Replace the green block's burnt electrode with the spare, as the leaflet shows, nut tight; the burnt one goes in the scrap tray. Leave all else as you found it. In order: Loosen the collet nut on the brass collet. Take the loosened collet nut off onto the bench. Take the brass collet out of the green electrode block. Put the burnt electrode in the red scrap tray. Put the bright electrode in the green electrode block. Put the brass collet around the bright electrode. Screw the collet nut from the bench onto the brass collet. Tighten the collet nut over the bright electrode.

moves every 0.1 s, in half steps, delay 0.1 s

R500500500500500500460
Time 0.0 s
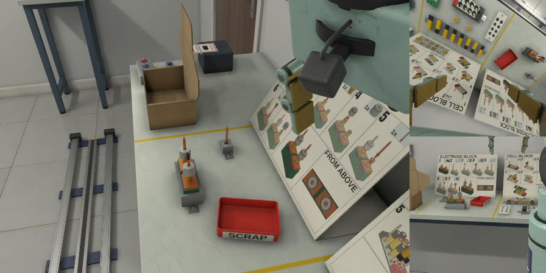C538 R547569324526595518446499584176e452410261

R494504505501502502460
R484508516501508504460
R467518533502516509460
R452526548502522514460
R438534557503526516460
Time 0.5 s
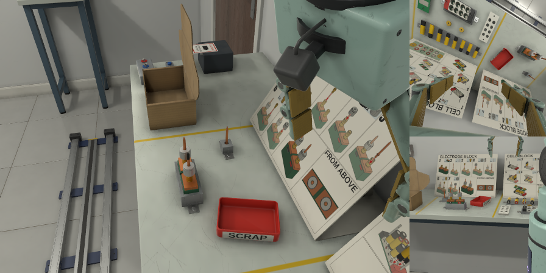C538 R542572329523596517453496588139e452410263

R433536564501530517460
R430536566501532517460
R431538568501530517460
R430538566501530517460
R430536566500532516462
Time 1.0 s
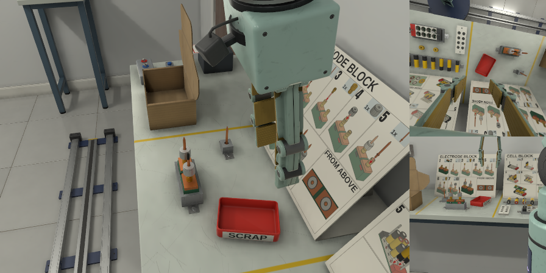C538 R524582346514598511481491598067e453414277

R430538566500532516500
R430538566497532515500
R432538565497532513500
R431538568497532513500
R436534561498530510500
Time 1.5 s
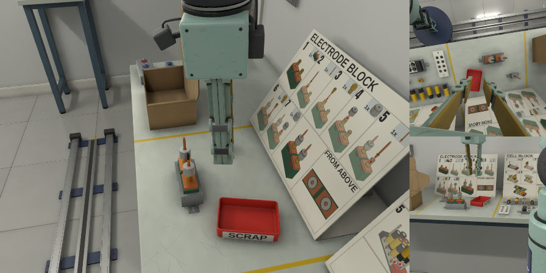C538 R505592363505600504513495599036e452421293

R444530555496526508500
R452526545498522507500
R463520536499518506500
R474514525501512504500
R482508515501508504500
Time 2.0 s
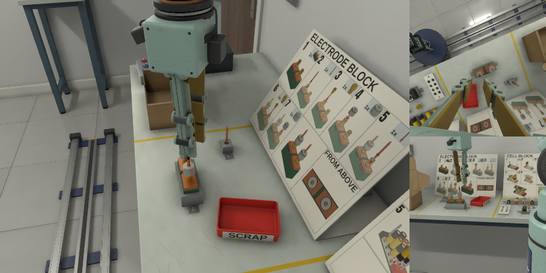C538 R492599375501600500534500594036e450427307

R492506509
hold
R500500500
hold
hold
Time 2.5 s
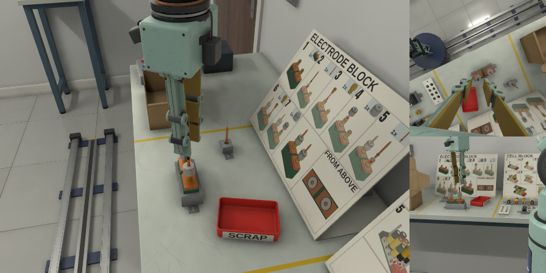C538 R491600377500600500536500593036e449428309

R500510500
R498524501
R500542503
R500556503
R500558500
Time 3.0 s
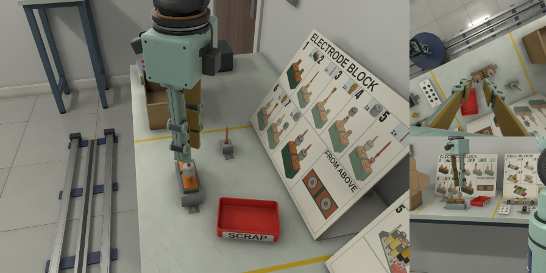C538 R491606377499600500536500593036e451430311

R500552500
R499536498
R500524500
R500510500
hold
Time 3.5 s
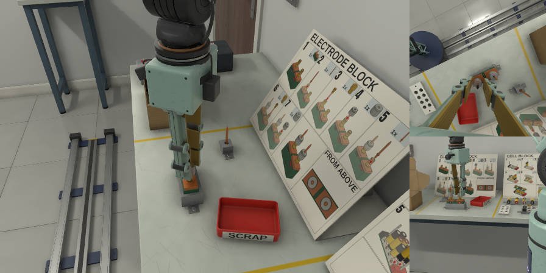C538 R490617377499600500536500593036e455436318

hold
R500500500500500500464
hold
hold
hold
hold
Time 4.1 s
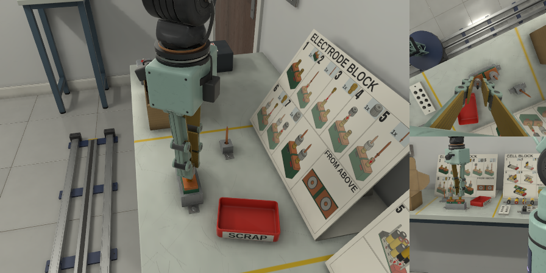C538 R490617377499600500536500593025e455437318

hold
R500500500500492500500
R500500500500464500500
R500500500500434500500
R500500500500420500500
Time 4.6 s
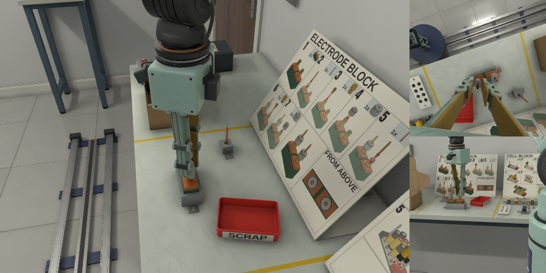C538 R490617377500600500519500598024e455437318

R500500500500420500500
R500500500500420500500
R500500500500420500500
R500500500500420500500
R500500500500420500500
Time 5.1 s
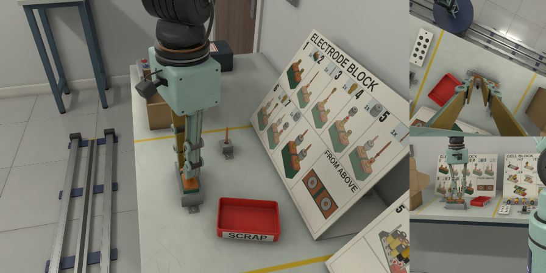C538 R490617377500600500446500584024e455437318

R500500500500418500500
R500500500500418500500
R501500502501420502500
R501500502501420502500
R500500500500420500500
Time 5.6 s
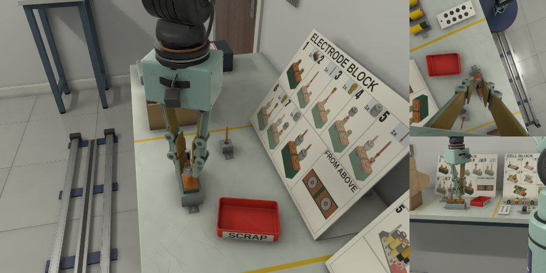C538 R491617377500600499403500524024e455437318

R498500501502420499500
R498500501500420500500
R501500502501420502500
R500500500501420502500
R500500500500420500500
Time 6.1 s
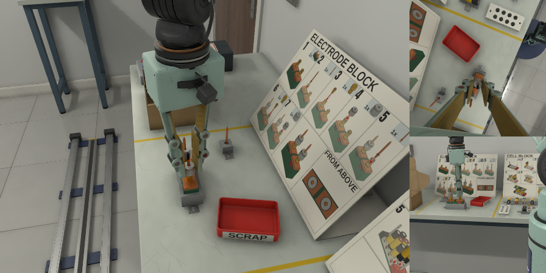C538 R491617377500600500412500452024e455437318

R500500500500418500500
R500500500500418500500
R500500500500420500500
R500500500500420500500
R500500500500418500500
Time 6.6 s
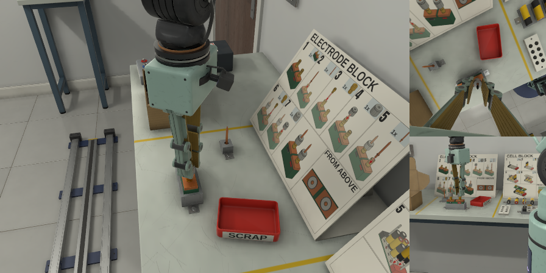C538 R491617377500600500470500405024e455436318

R500500500500418500500
R500500500500420500500
R500500500500420500500
R500500500500420500500
R500500500500420500500
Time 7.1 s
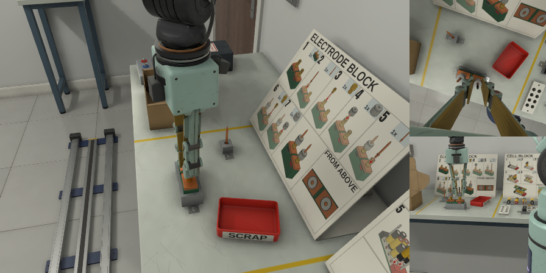C538 R491617377500600500544500410024e455437318

R500500500500438500510
R500500500500470500507
hold
hold
hold
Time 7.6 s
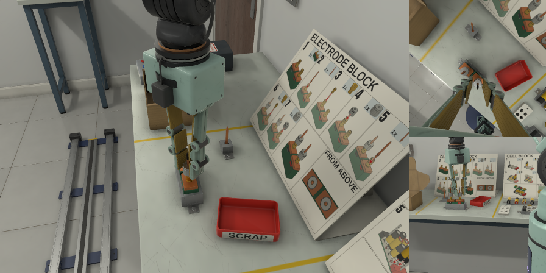C538 R491617377500600500573500431032e455437318

hold
R500500500500534500500
R500500500500568500500
R500500500500582500500
R500500500500582500500
R500500500500580500500
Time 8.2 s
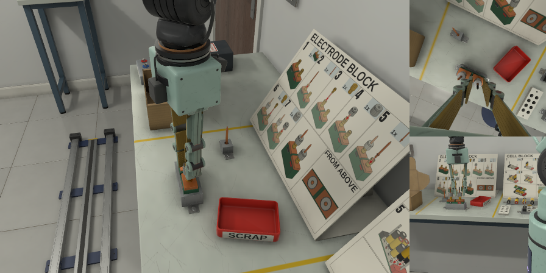C538 R491617377500600500533500406032e455437318

R500500500500580500500
R500500500500582500500
R500500500499582498500
R500500500499580498500
R500500500500580500500
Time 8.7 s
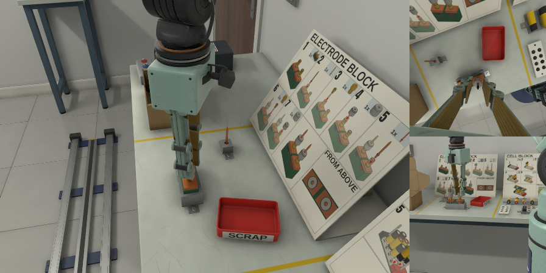C538 R491617377500600500466500406032e455436318

R500500500500580500500
R500500500500580500500
R499500498500582500500
R499500498500582500500
R500500500500582500500
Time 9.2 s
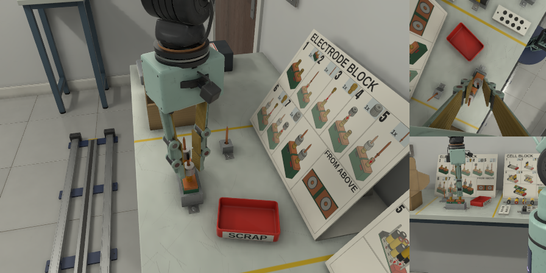C538 R491617377500600500411500455032e455436318

R500500500500580500500
R500500500500580500500
R500500500500582500500
R500500500500580500500
R500500500500580500500
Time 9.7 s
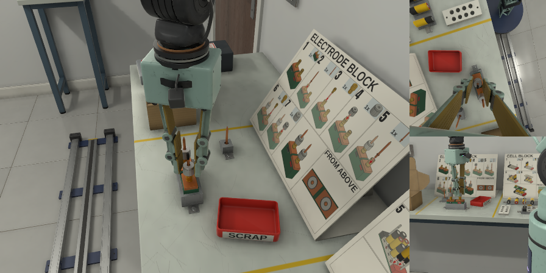C538 R491617377500600500405500530032e455436318

R500500500500582500500
R500500500500582500500
R500500500500580500500
R500500500500580500500
R500500500500582500500
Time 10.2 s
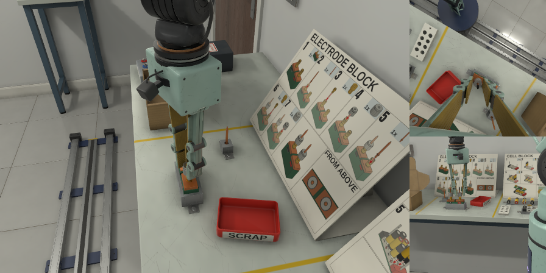C538 R491617377500600500451500587032e455436318

R500500500500580500500
R500500500500580500500
R500500500500582500500
R500500500500582500500
R500500500500580500500
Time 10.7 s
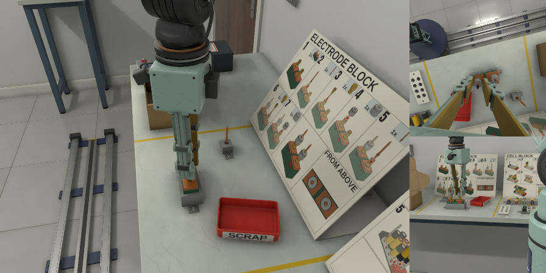C538 R491617377500600500525500597032e455436318

R500500500500580500500
R500500500500582500500
R500500500500582500500
R500500500500580500500
R500500500500580500500
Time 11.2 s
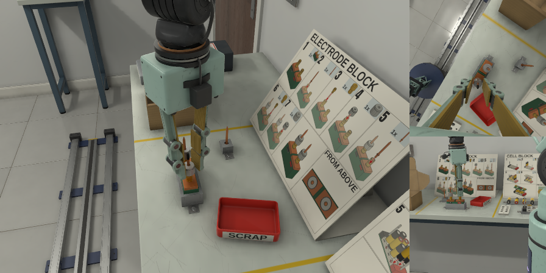C538 R491617377500600500585500553032e455437318

R500500500500582500500
R501500502500582500500
R500500500500570500500
R500500500500540500500
hold
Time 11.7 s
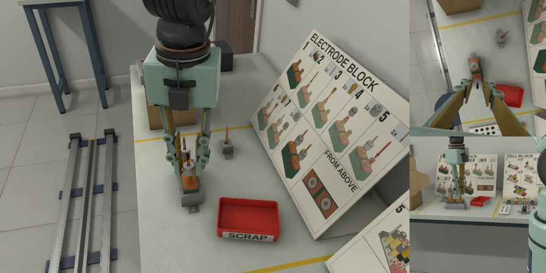C538 R491617377499600500598500478032e455437318

hold
R500500500500498500468
hold
hold
hold
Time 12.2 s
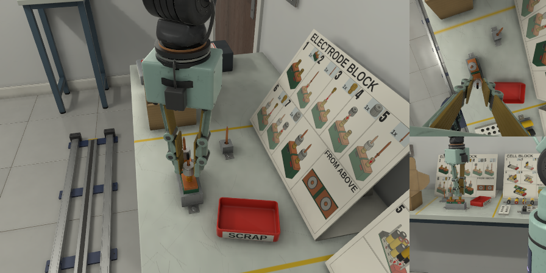C538 R491617377499600500597500477025e455437318

hold
hold
R500500500500490500500
R500500500500460500500
R500500500500432500500
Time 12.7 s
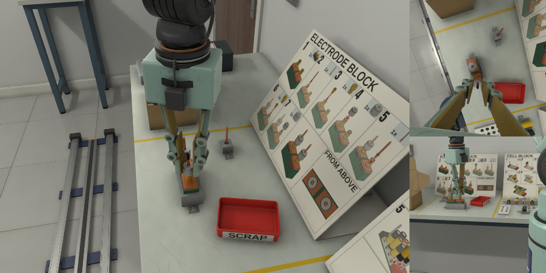C538 R491617377500600500598500480025e455437318

R500500500500420500500
R500500500500418500500
R500500500500420500500
R500500500500420500500
R500500500500420500500
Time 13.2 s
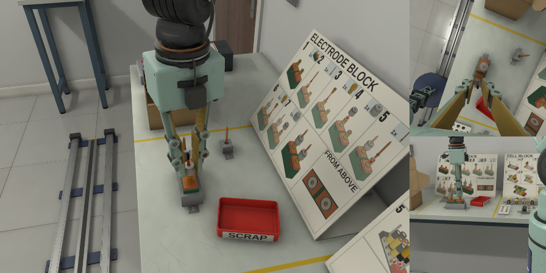C538 R491617377500600500588500548025e455437318

R500500500500418500500
R500500500500418500500
R500500500500420500500
R500500500500420500500
R500500500501418502500
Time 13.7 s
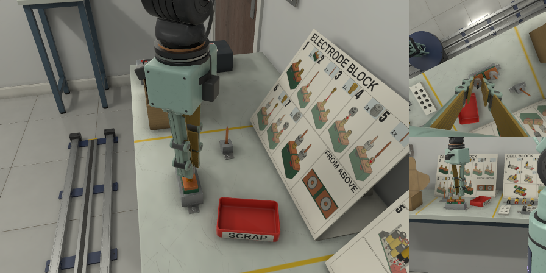C538 R491616377500600500531500595025e455436318

R500500500501418502500
R500500500500420500500
R500500500500420500500
R500500500500418500500
R500500500500418500500
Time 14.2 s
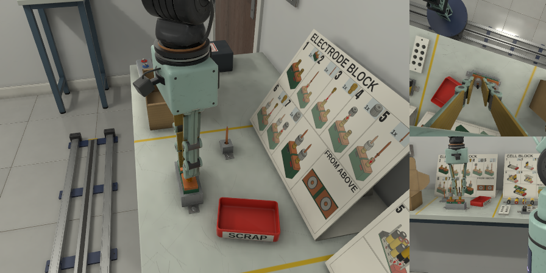C538 R491616377500600500456500590025e455436318

R500500500502420499500
R500500500500420500500
R500500500500418500500
R500500500500418500500
R500500500500420500500
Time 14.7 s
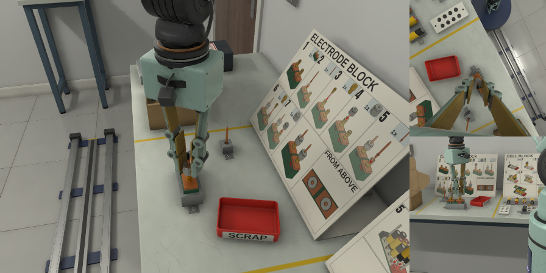C538 R491616377500600500404500527025e455436318

R500500500500420500500
R500500500500420500500
R500500500500418500500
R500500500500418500500
R500500500500420500500
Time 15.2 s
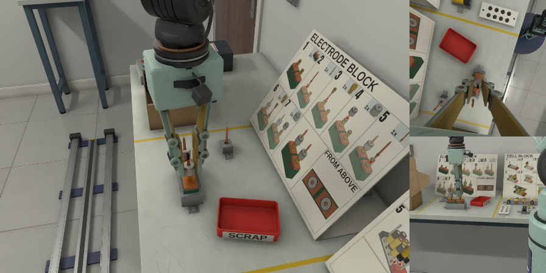C538 R491616377500600500411500454024e455436318

R500500500500420500500
R500500500500418500500
R500500500500418500500
R500500500500418500500
R500500500500420500500
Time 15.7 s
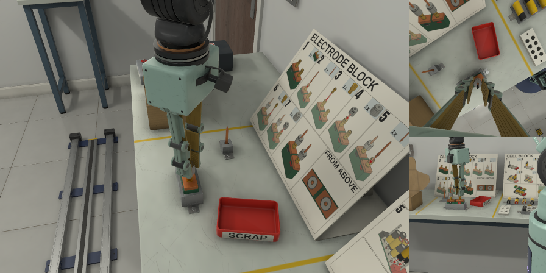C538 R491616377500600500461500408024e455436318

R500500500500420500500
R500500500500420500500
R500500500500418500500
R500500500500418500500
R500500500500418500500
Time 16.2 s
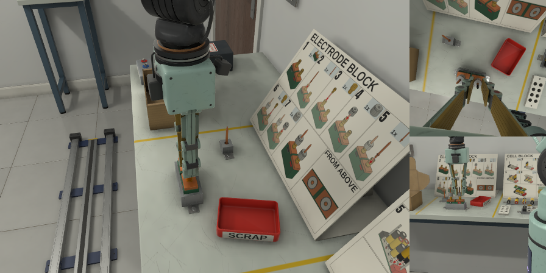C538 R491616377500600500535500406024e455436318

R500500500500434500510
R500500500500466500507
hold
hold
hold
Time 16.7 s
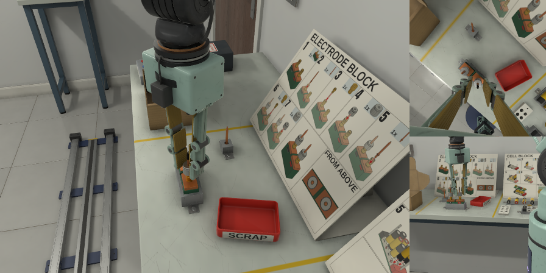C538 R491616377500600500573500432035e455436318

hold
hold
hold
R500500500500534500500
R500500500500568500500
R500500500500580500500
